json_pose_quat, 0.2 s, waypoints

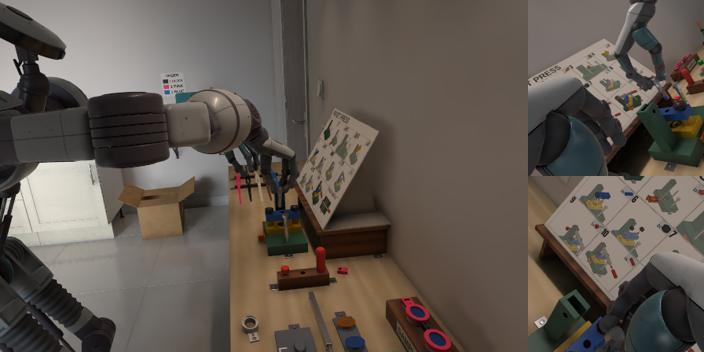R 755 -16 185, -1 0 -100, 93 36 -1, 12, tips 21 42 153, 34 73 155, 9 74 155. L 673 217 176, 36 -34 -87, -64 59 -49, 32, tips 22 -31 153, 33 -84 155, 9 -84 154. Base. Camera 623 -1092 580, 8 95 -31, 99 -10 -6
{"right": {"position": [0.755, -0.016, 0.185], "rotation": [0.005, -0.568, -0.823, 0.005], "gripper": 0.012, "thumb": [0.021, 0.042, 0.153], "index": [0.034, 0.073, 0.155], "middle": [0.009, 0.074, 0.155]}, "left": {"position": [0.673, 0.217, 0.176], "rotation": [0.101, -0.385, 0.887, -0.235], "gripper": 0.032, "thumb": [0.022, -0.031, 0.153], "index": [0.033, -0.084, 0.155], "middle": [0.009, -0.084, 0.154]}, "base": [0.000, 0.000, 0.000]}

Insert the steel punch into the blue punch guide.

{"right": {"position": [0.760, -0.005, 0.170], "rotation": [0.003, -0.589, -0.808, 0.001], "gripper": 0.000, "thumb": [0.024, 0.056, 0.149], "index": [0.032, 0.066, 0.153], "middle": [0.008, 0.066, 0.152]}, "left": {"gripper": 0.033, "index": [0.034, -0.084, 0.155]}}
